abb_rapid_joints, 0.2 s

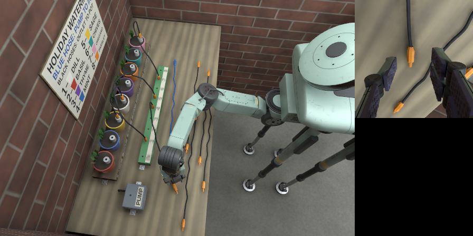R joints -1 110 -77 73 -71 105 136, 650 383 89, -4 6 -100, -84 -55 1, 46. Torso joints 490. Base. Camera 601 621 1131, 6 -45 -89, -99 -13 0
MoveAbsJ [-1.2,109.8,-77.3,73.0,-70.8,104.5,136.5], vmax, fine, tool0;
g_MoveTo 45.8;
Set_torso [490.0];
Set_base [0.0,0.0,0.0];

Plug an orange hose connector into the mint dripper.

MoveAbsJ [-0.3,107.8,-76.5,74.1,-70.1,101.0,140.4], vmax, fine, tool0;
Set_base [0.0,-0.2,0.0];
